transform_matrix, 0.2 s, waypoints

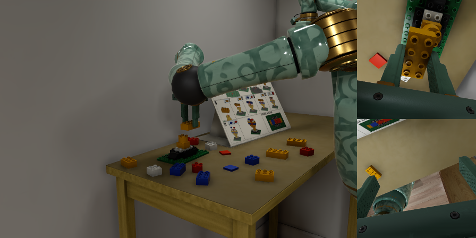R 543 -361 1134, 0 0 -100, 0 -100 0, 110. L 555 245 916, 0 0 -100, 97 26 0, 30. Base. Camera -269 876 1134, 80 -57 -19, -58 -81 -2
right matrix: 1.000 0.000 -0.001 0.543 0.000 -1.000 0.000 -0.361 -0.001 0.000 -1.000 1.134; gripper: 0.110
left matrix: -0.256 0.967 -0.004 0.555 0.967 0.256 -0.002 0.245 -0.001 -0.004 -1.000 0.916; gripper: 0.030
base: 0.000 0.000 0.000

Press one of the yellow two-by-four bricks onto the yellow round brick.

right matrix: 1.000 -0.001 -0.001 0.543 -0.001 -1.000 0.001 -0.361 -0.001 -0.001 -1.000 1.134
left matrix: -0.243 0.970 0.000 0.567 0.970 0.243 0.002 0.262 0.001 0.001 -1.000 0.914; gripper: 0.021
